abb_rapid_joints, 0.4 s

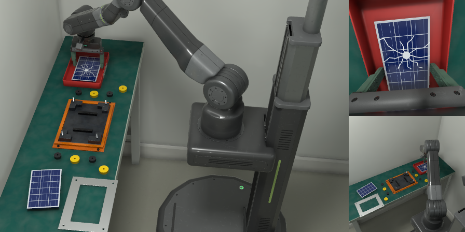R joints 27 64 58 0 58 -117, 606 -350 17, 0 0 -100, 100 0 0, 101. Torso joints 410. Base. Camera 167 1401 1376, 3 -74 -68, -100 -8 4
MoveAbsJ [27.0,63.8,57.9,0.1,58.2,-117.1], vmax, fine, tool0;
g_MoveTo 100.9;
Set_torso [409.6];
Set_base [0.0,0.0,0.0];

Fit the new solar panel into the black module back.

MoveAbsJ [27.0,63.4,58.0,0.1,58.5,-117.1], vmax, fine, tool0;
g_MoveTo 110.0;
